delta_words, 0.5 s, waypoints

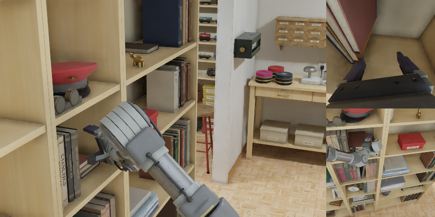R -231 592 1443, -64 10 77, -26 -96 -10, 90. Camera 686, 0 31 95, 100 0 0

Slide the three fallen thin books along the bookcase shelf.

R left 17 up 25 near 39 tipnear 1 ccw 10 tipright 1 open 4
